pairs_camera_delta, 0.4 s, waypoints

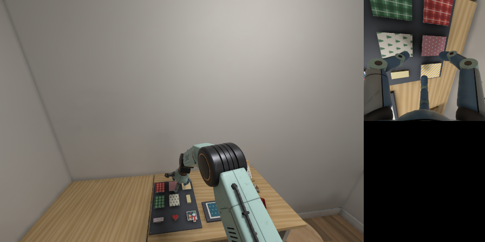R -23 407 819, -20 79 58, 33 -51 80, 70, tips 0 -43 146, 37 21 146, -37 22 147. Base. Camera 739, 0 -94 -34

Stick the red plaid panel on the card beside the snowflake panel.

position x=-87 y=+0 z=+40 rotation rx=-0.4 ry=+22.8 rz=+10.1 grip=+1 thumb thumb_x=+0 thumb_y=+0 thumb_z=+0 index index_x=+0 index_y=+0 index_z=+0 middle middle_x=+0 middle_y=+0 middle_z=-1 | base forward=+0 left=+0 turn_left=+0.0
